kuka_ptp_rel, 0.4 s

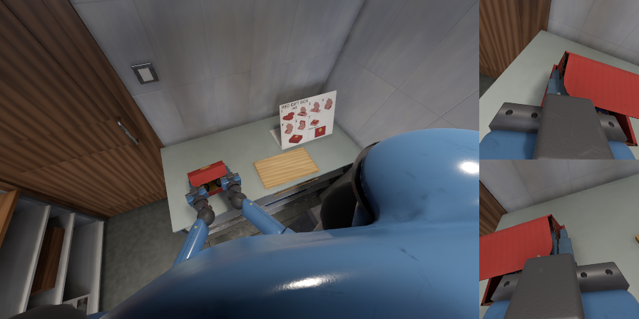R joints -27 -15 96 -67 -28 78, 519 -102 137, 95 0 -31, -2 -100 -8, 6. L joints -38 -12 93 -74 -46 89, 503 84 134, 94 15 -31, 18 -98 7, 2. Torso joints 785. Base. Camera 95 -25 897, 50 -19 -84, -35 -94 0

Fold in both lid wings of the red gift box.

R: PTP_REL {A1 -2.44, A2 -0.24, A3 -10.06, A4 -39.35, A5 -2.68, A6 40.21}
R: GRIP(0.0)
L: PTP_REL {A1 -3.36, A2 0.23, A3 -10.59, A4 -22.35, A5 -2.97, A6 24.24}
L: GRIP(0.5)
